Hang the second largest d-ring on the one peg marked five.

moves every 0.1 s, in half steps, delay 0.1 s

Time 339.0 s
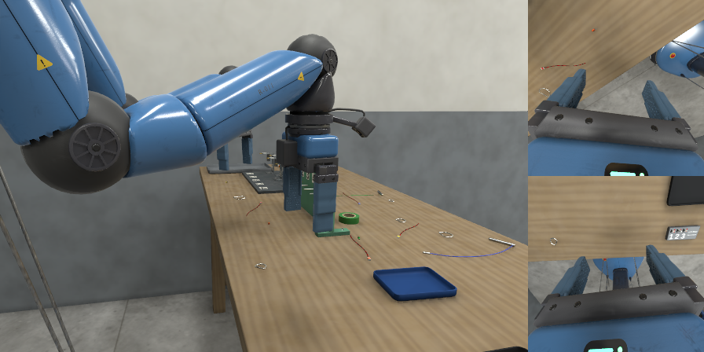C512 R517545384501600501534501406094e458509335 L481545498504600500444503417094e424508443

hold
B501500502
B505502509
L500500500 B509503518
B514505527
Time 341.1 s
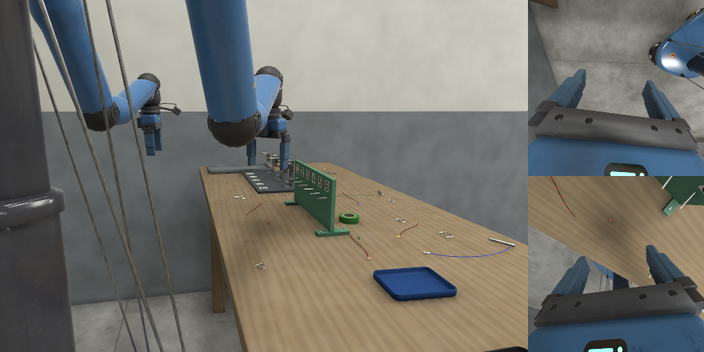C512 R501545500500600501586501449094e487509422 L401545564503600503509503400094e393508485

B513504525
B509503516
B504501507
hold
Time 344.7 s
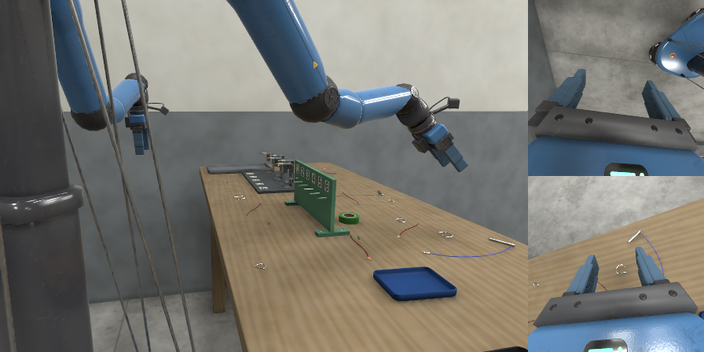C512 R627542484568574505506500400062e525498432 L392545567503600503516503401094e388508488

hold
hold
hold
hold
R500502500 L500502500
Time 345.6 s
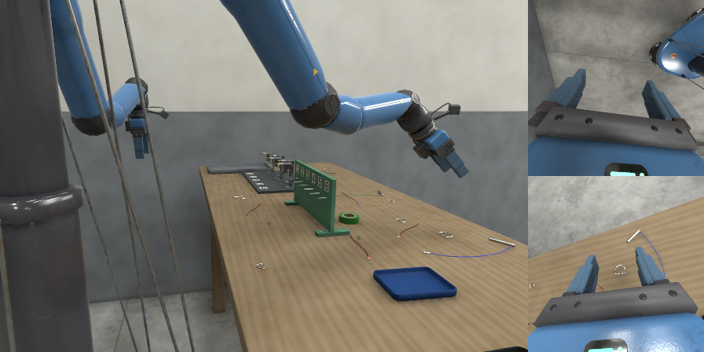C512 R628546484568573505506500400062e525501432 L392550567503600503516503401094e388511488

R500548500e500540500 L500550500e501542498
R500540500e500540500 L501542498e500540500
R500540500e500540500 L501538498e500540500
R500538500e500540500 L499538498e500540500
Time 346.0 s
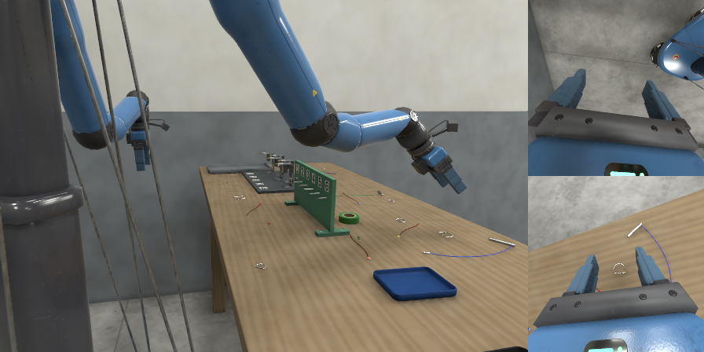C512 R628557484568573505506500400062e525510432 L392560567503600503516503401094e388520488

R500538500e500540500 L498540499e500540500
R500538500e498540499 L500540500e500540500
R500540500e498542499 L500538500e500540500
R501538498e498542499 L500538500e500540500
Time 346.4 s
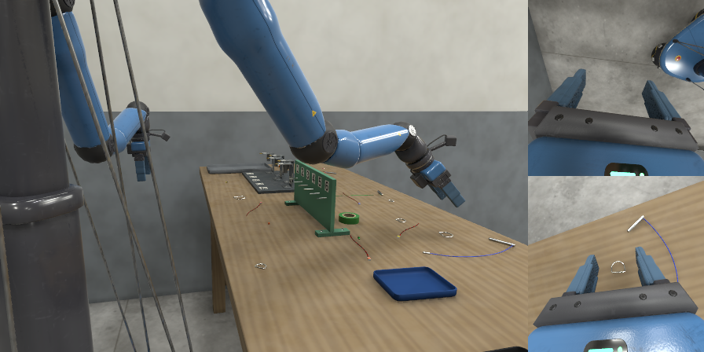C512 R628566484568573505506500400062e525519432 L392569567503600503516503401094e388529488

R499532498e498542499 L500532500e499540502
R498518499e498534499 L500518500e499532504
R500506500
hold
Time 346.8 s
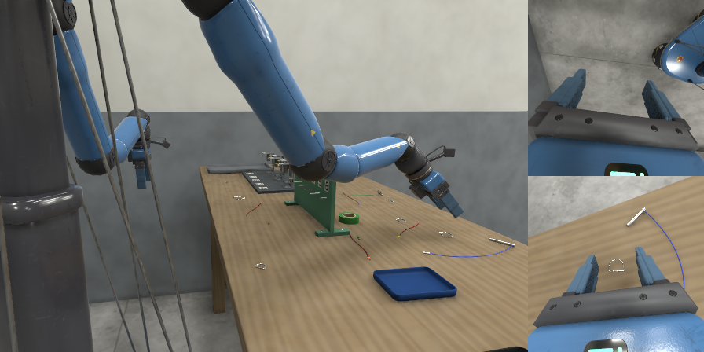C512 R628572484568573505506500400062e525528432 L392575567503600503516503401094e388537488

hold
hold
hold
R503516505
R505532512
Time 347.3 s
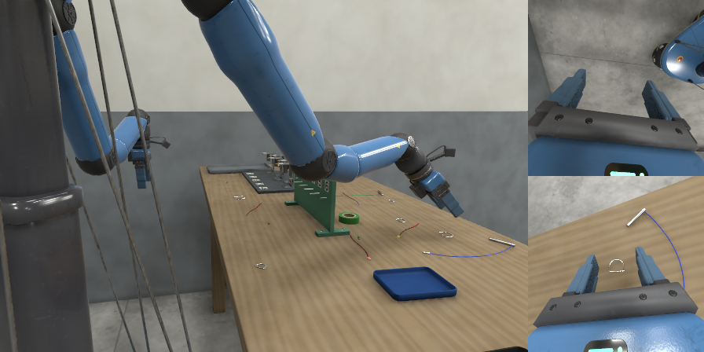C512 R628571484568573505506500400062e525528432 L392575567503600503516503401094e388538489

R505546512498498499500
R504554509
R503548505
R499540502
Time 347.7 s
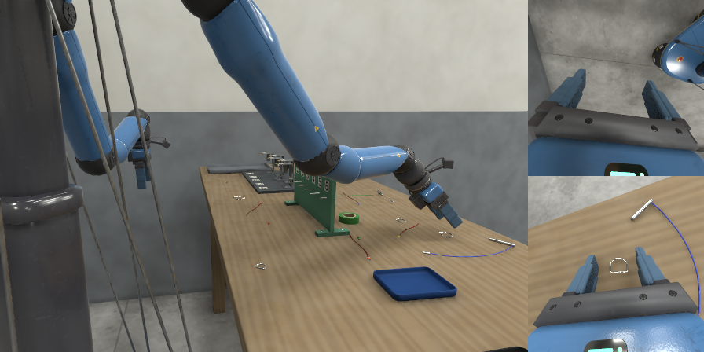C512 R629581486568573504507499400062e527525434 L392575567503600503516503401094e388538489

R500528500
R498520499
R499510498
R501504498
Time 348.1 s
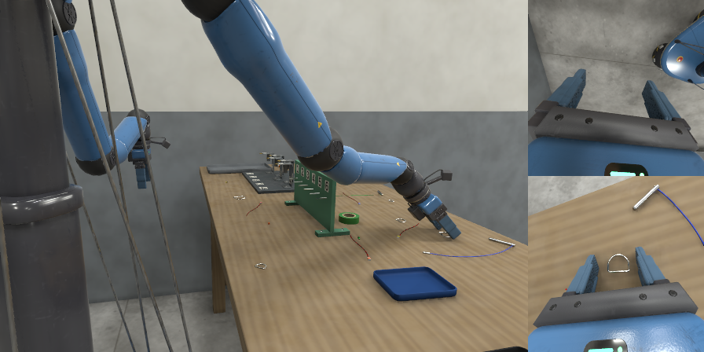C512 R629588487568573505507500400062e529523436 L392575567503600503516503401094e388538489

R501504498500500500500
hold
hold
R501504498500500500460
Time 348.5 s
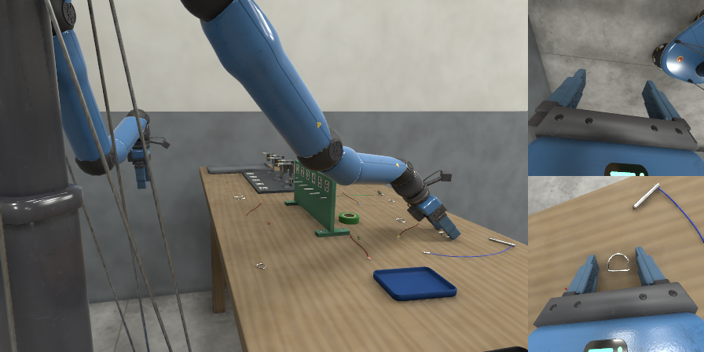C512 R629588487568573505507500400062e529523436 L392575567503600503516503401094e388538489

R501504498500500500460
R501504498500500500460
R501504498500500500460
R502504501499500502460
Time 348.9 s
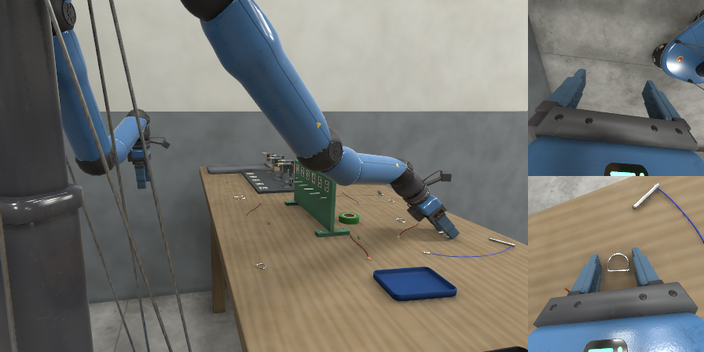C512 R629588486569573505507500400045e529524435 L392575567503600503516503401094e388538489

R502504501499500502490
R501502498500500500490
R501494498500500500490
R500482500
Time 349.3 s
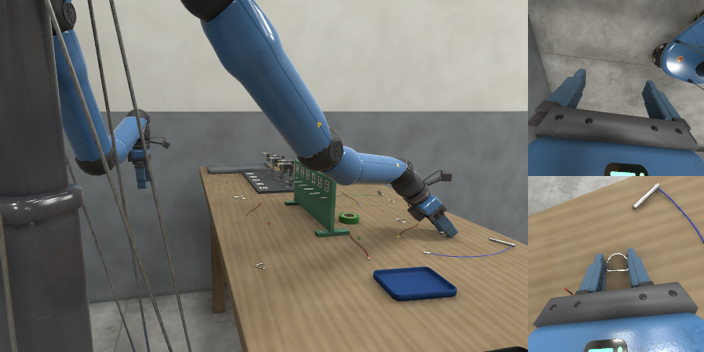C512 R629588487568573505507500400037e529524435 L392575567503600503516503401094e388538489

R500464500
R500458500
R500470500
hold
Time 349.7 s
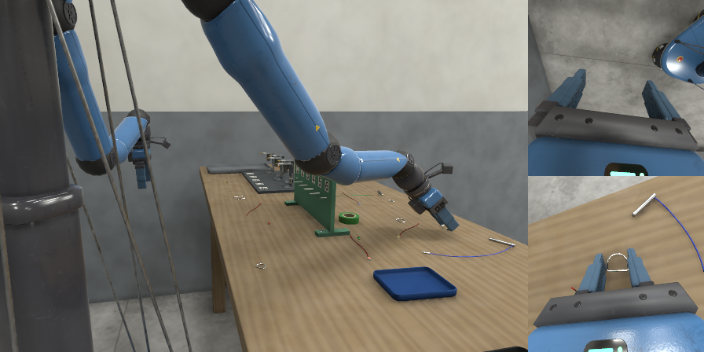C512 R629582486568573505508500400038e527525434 L392575567503600503516503401094e388538489

hold
R502502501500500500490
R500500500500500500490
R500498500500500500490
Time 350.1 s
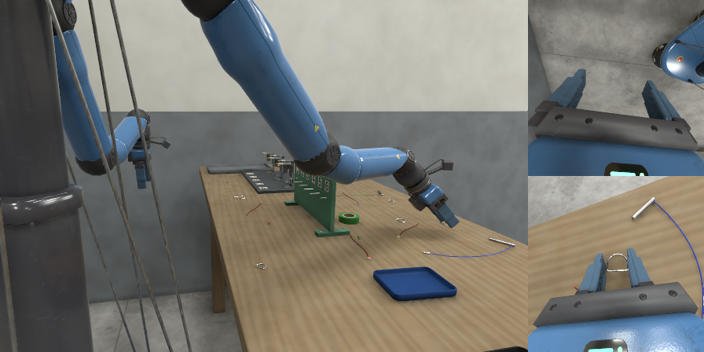C512 R629581487568573505508500400037e527525434 L392575567503600503516503401094e388538489

hold
hold
hold
R494470513507506498500
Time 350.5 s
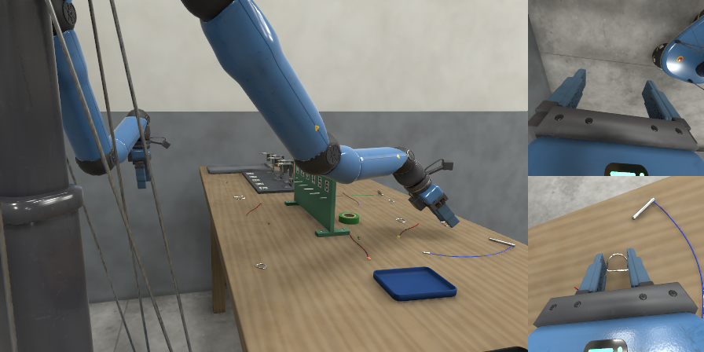C512 R629580487568573505508500400037e527525434 L392575567503600503516503401094e388538489

R484436529513514497500
R469416546521522497500
R454410556530528496500
R441412559538534496500
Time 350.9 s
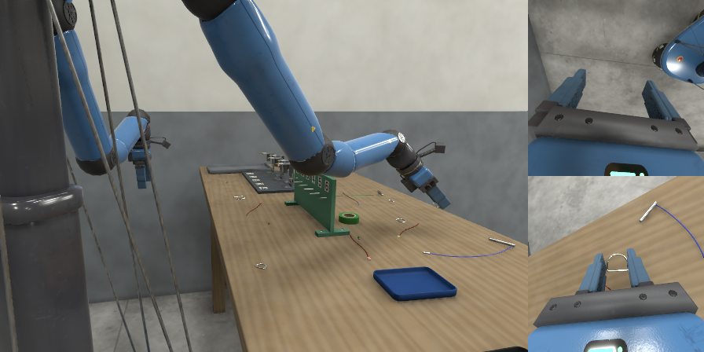C512 R624566494570571506495513401037e525526436 L392575567503600503516503401094e388538489

R430418560544536497500
R421426557548538498500
R414434552550540499500
R410438544553542502500
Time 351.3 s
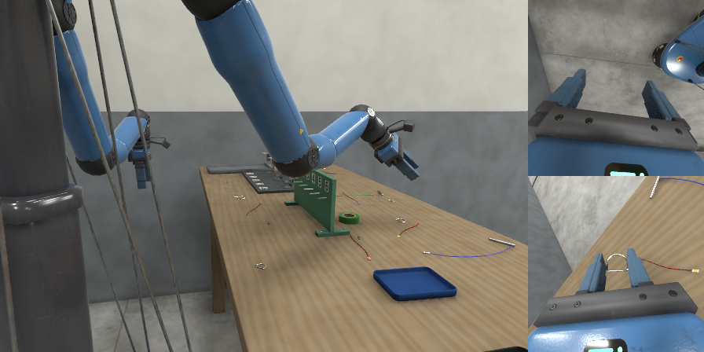C512 R610550506574567509473542413037e517528440 L392575567503600503516503401094e388538489

R407444539555542504500
R404454533557540505500
R406462525556540507500
R408468519556540509500
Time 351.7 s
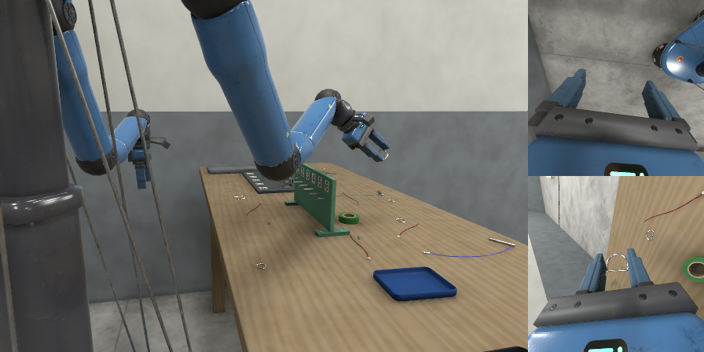C512 R587537515576564514447573456037e508530443 L392575567503600503516503401094e388538489

R407474515555540511500
R409480509555540511500
R412486504555540512500
R413492500556540515500
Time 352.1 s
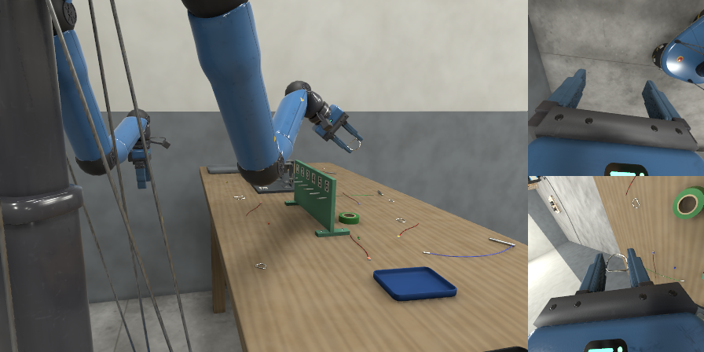C512 R566532518576563518436576508037e499533442 L392575567503600503516503401094e388538489

R415500494556542517500
R416508488553542518500
R419514485551542518500
R425524480551542520500
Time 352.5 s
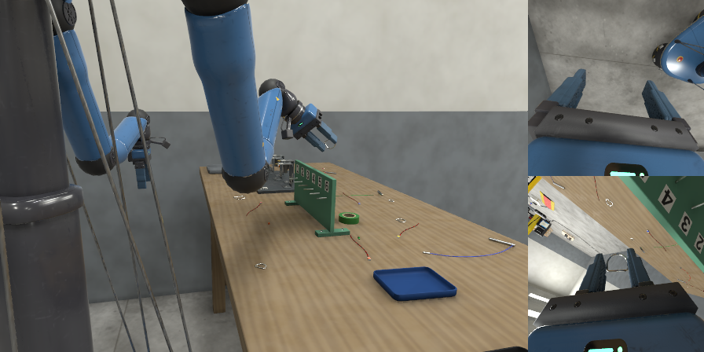C512 R549531517574564520436558551037e491536439 L392575567503600503516503401094e388538489

R428536475550542522500
R432556467548544523500
R438576461541546523500
R452594454531540523500
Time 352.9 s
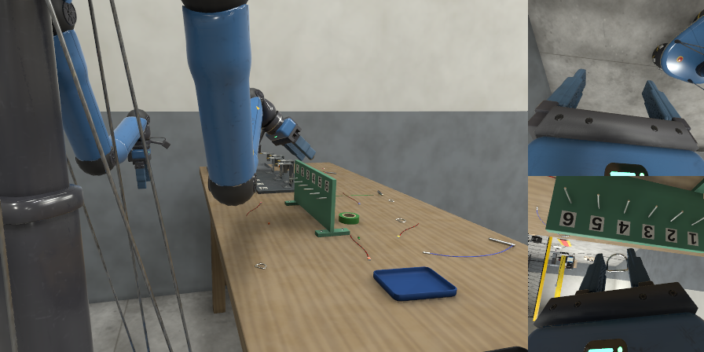C512 R531542510571568521457517589037e484541430 L392575567503600503516503401094e388538489

R467600452522534520500
R480588459510524517500
R491564471503514511500
R496534484500506506500
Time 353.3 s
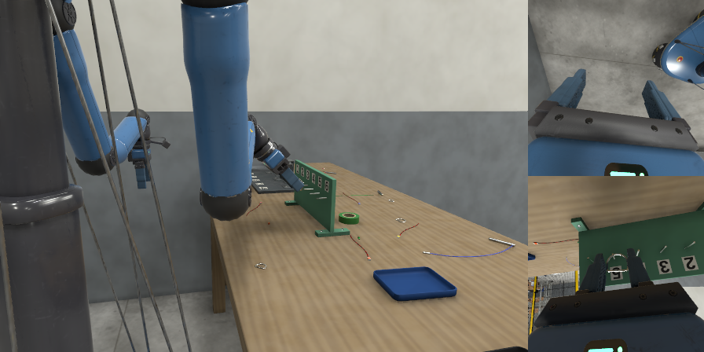C512 R525560502566574516476501597037e482544418 L392575567503600503516503401094e388538489

R499510496
hold
hold
R512502501
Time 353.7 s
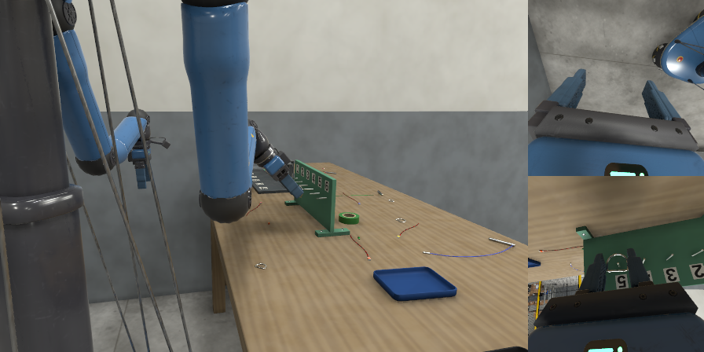C512 R524565500564576514478500598037e482545416 L392575567503600503516503401094e388538489

R524504504
R534506505
R542506507
R539506508
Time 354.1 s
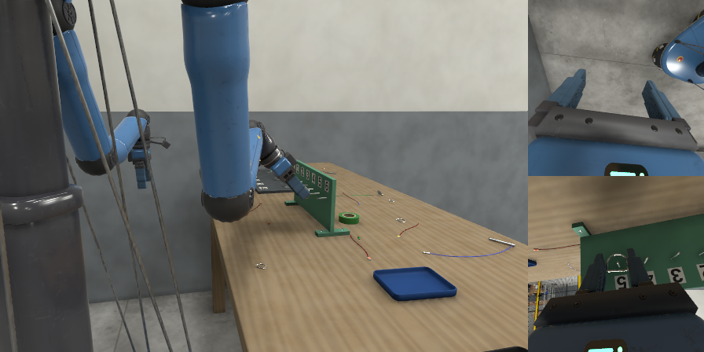C512 R530566501564576514478500598037e483545416 L392575567503600503516503401094e388538489

R531506508
R520510503
R510514501
R502510501
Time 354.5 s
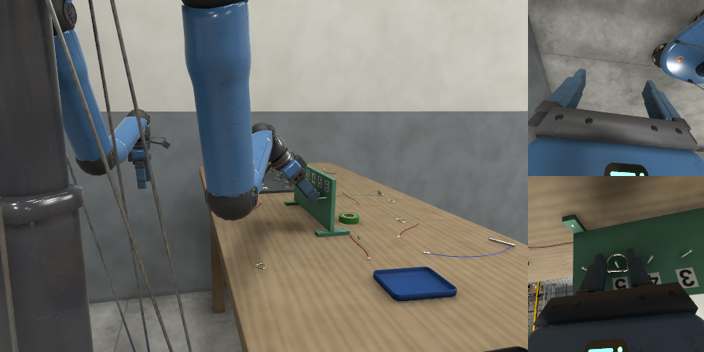C512 R536568502564576514478500598037e485544418 L392575567503600503516503401094e388538489

hold
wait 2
R501498498500500500516
hold
R500500500
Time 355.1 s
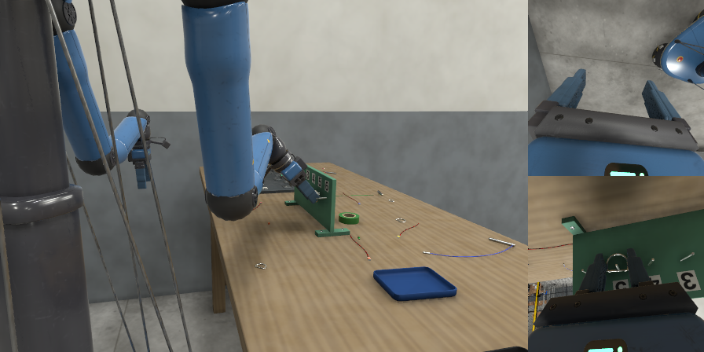C512 R536569502564576514478500598037e485544418 L392575567503600503516503401094e388538489

hold
hold
hold
R488498497
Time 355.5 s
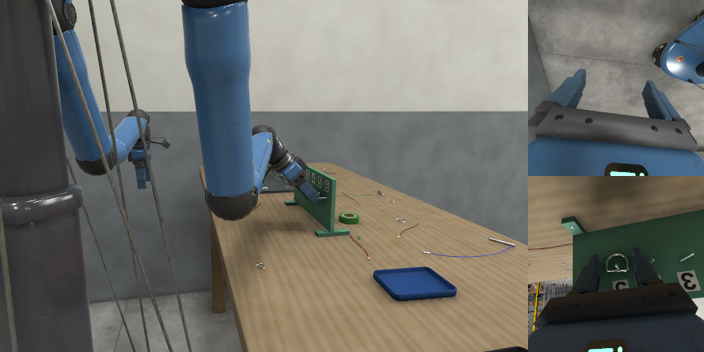C512 R536569502564576514478500598053e485544418 L392575567503600503516503401094e388538489

R471498492
R450492487
R432484484
R427476485
